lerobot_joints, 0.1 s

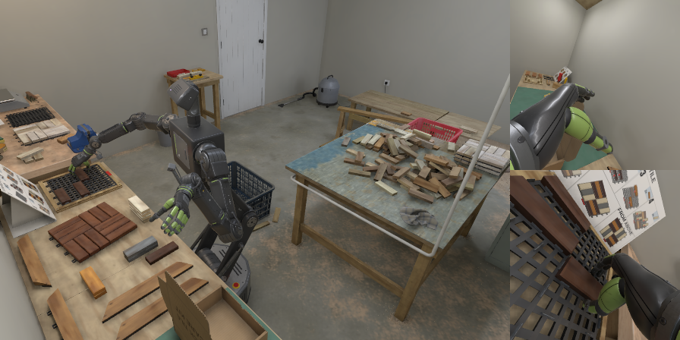R joints 55 72 -74 61 91 -25 -27, 522 -624 51, 11 -28 -95, 99 14 7, 56, tips 15 11 124, 24 82 126, 7 82 125, -10 41 63, -22 40 57. L joints 8 42 33 143 0 -91 89, 392 499 414, 92 20 -35, 8 -94 -34, 96, tips 15 12 123, 21 -106 124, 4 -106 125, -13 -107 122, -28 -104 102. Torso joints 462. Base. Camera 588 1326 1126, -48 -69 -54, -83 56 1
{"right_j1.pos": 54.9, "right_j2.pos": 72.5, "right_j3.pos": -74.3, "right_j4.pos": 61.0, "right_j5.pos": 91.2, "right_j6.pos": -25.3, "right_j7.pos": -27.1, "right_grip.pos": 58, "right_thumb_x.pos": 14.8, "right_thumb_y.pos": 11.2, "right_thumb_z.pos": 124.3, "right_index_x.pos": 23.6, "right_index_y.pos": 82.0, "right_index_z.pos": 125.8, "right_middle_x.pos": 6.7, "right_middle_y.pos": 82.5, "right_middle_z.pos": 125.4, "right_ring_x.pos": -10.1, "right_ring_y.pos": 41.2, "right_ring_z.pos": 63.2, "right_little_x.pos": -21.7, "right_little_y.pos": 39.6, "right_little_z.pos": 57.0, "left_j1.pos": 8.4, "left_j2.pos": 41.8, "left_j3.pos": 32.9, "left_j4.pos": 143.3, "left_j5.pos": 0.2, "left_j6.pos": -90.8, "left_j7.pos": 89.5, "left_grip.pos": 100, "left_thumb_x.pos": 15.1, "left_thumb_y.pos": 12.0, "left_thumb_z.pos": 123.1, "left_index_x.pos": 21.1, "left_index_y.pos": -105.7, "left_index_z.pos": 124.2, "left_middle_x.pos": 4.0, "left_middle_y.pos": -106.3, "left_middle_z.pos": 125.3, "left_ring_x.pos": -12.5, "left_ring_y.pos": -106.9, "left_ring_z.pos": 121.6, "left_little_x.pos": -28.2, "left_little_y.pos": -104.4, "left_little_z.pos": 102.2, "t1.pos": 462.2, "forward.pos": 0.0, "left.pos": 0.0, "turn_left.pos": 0.0}

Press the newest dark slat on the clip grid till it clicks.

{"right_j1.pos": 55.0, "right_j2.pos": 73.7, "right_j3.pos": -72.6, "right_j4.pos": 61.6, "right_j5.pos": 95.1, "right_j6.pos": -26.8, "right_j7.pos": -30.2, "right_grip.pos": 58, "right_thumb_x.pos": 14.9, "right_thumb_y.pos": 11.6, "right_thumb_z.pos": 124.3, "right_index_x.pos": 23.5, "right_index_y.pos": 82.2, "right_index_z.pos": 125.8, "right_middle_x.pos": 6.7, "right_middle_y.pos": 82.0, "right_middle_z.pos": 125.2, "right_ring_x.pos": -10.1, "right_ring_y.pos": 41.2, "right_ring_z.pos": 65.1, "right_little_x.pos": -21.3, "right_little_y.pos": 39.2, "right_little_z.pos": 58.6, "left_j1.pos": 8.4, "left_j2.pos": 41.8, "left_j3.pos": 33.0, "left_j4.pos": 143.4, "left_j5.pos": 0.2, "left_j6.pos": -90.8, "left_j7.pos": 89.5, "left_grip.pos": 100, "left_thumb_x.pos": 15.0, "left_thumb_y.pos": 11.9, "left_thumb_z.pos": 123.1, "left_index_x.pos": 21.1, "left_index_y.pos": -105.6, "left_index_z.pos": 124.2, "left_middle_x.pos": 4.0, "left_middle_y.pos": -106.2, "left_middle_z.pos": 125.3, "left_ring_x.pos": -12.6, "left_ring_y.pos": -106.9, "left_ring_z.pos": 121.5, "left_little_x.pos": -28.2, "left_little_y.pos": -104.4, "left_little_z.pos": 102.2, "t1.pos": 462.2, "forward.pos": 0.0, "left.pos": 0.0, "turn_left.pos": 0.0}
